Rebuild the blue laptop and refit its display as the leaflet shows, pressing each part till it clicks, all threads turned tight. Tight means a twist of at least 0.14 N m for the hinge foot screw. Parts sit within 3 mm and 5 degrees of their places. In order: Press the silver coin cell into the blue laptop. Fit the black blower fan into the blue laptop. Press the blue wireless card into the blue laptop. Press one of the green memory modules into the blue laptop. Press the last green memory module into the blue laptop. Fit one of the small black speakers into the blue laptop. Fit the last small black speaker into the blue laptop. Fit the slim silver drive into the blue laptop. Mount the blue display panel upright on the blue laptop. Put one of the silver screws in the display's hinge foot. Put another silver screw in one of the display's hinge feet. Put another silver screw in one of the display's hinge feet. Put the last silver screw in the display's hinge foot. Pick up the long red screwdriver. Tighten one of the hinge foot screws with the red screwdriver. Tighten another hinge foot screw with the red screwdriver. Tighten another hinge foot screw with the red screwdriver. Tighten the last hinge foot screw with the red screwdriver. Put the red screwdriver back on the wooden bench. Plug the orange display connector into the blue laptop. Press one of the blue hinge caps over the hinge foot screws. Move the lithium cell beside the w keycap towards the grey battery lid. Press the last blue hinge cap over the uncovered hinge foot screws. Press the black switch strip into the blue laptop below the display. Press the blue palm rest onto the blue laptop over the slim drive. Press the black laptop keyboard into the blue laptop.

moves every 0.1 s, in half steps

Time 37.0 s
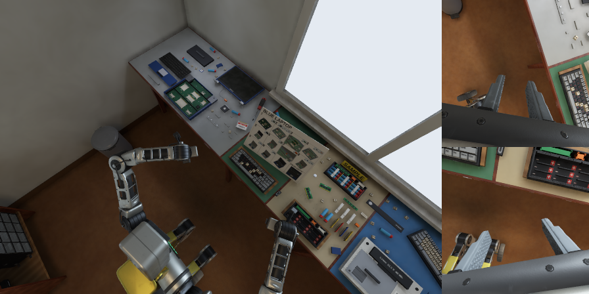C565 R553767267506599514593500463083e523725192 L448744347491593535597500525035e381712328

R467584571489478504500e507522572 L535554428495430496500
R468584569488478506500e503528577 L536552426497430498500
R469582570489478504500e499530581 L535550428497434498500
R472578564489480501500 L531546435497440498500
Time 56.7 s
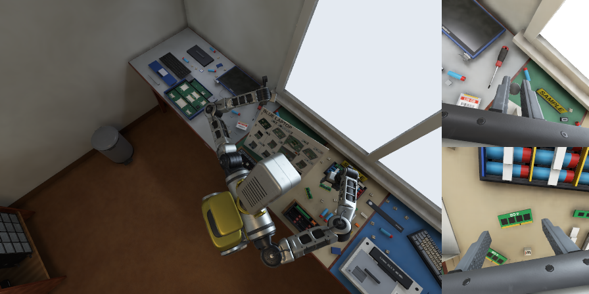C565 R645805323500600500587500451083e611734260 L552749439527580554594490468018e477744410

L395550532498498506500e437588470
L397550530e439576461
L394548530498498503500e435564453
L397548530498500503500e427544444
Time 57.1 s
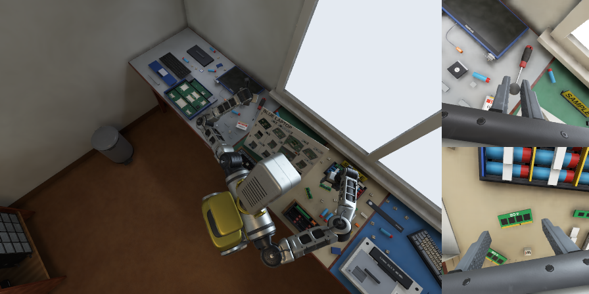C565 R645805323500600500587500451083e611734261 L530759445524581553595492469018e463761402

L395548532498500506500e428534440
L394548530e445538441
L395548532498498503500e458542444
L397548530498498503500e466536447
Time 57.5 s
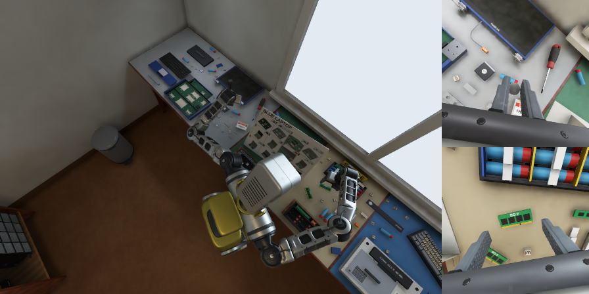C565 R645805323500600500587500451083e611734261 L507770452522583552595494469018e451770389

L397550530496500505500e469530449
L397550530e475526454
L397548530499500504500e480520458
L397548530499500504500e483516463
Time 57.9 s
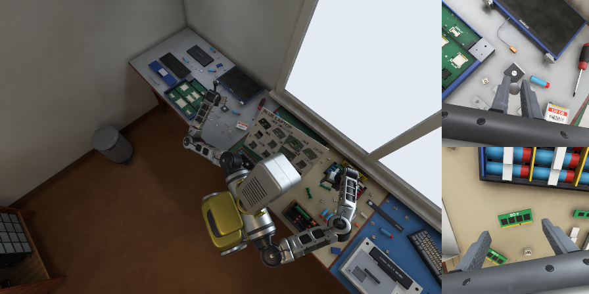C565 R645805323500600500587500451083e611734261 L487779458520584550595495469018e445775379

L397548530499500504500e487508474
L394548530499500504500e492508481
L394548530499498504500e499510492
L399548530498498503500e501504498
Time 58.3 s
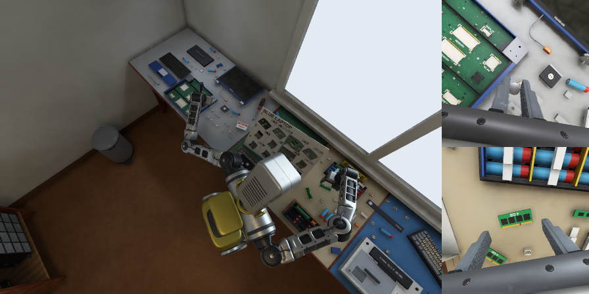C565 R645805323500600500587500451083e611734261 L462791465518585549595498469018e443777375

L410544526498500503500e500496503
L423534523499500504500
L443524516
L464516513500500503500
